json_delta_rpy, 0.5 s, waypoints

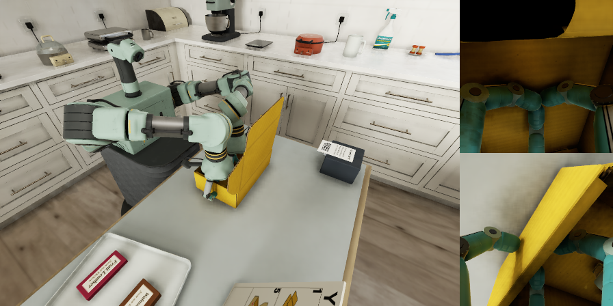R 551 -137 37, 0 4 -100, 0 100 4, 36, tips 0 -28 132, 21 13 132, -21 13 132. L 550 -3 11, 20 -8 -98, 86 49 13, 4, tips 0 13 130, 7 1 125, -9 -5 129. Base. Camera 812 -484 555, -41 64 -64, 84 54 -1

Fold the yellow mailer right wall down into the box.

{"right": {"position": {"x": 1.4, "y": -7.7, "z": -16.0}, "rotation": {"roll": -2.6, "pitch": 0.1, "yaw": 0.0}, "grip": 0.00, "thumb": {"thumb_x": 0.0, "thumb_y": 19.7, "thumb_z": -10.1}, "index": {"index_x": -21.3, "index_y": -13.2, "index_z": -16.1}, "middle": {"middle_x": 21.5, "middle_y": -13.2, "middle_z": -16.1}}, "left": {"position": {"x": 0.9, "y": -0.5, "z": -18.3}, "rotation": {"roll": -0.3, "pitch": -0.2, "yaw": 0.1}, "grip": 0.07, "thumb": {"thumb_x": 0.0, "thumb_y": 0.9, "thumb_z": 2.0}, "index": {"index_x": 4.5, "index_y": -6.9, "index_z": 6.9}, "middle": {"middle_x": -1.4, "middle_y": -1.2, "middle_z": 1.5}}, "base": {"forward": -0.1, "left": 0.0, "turn_left": 0.0}}
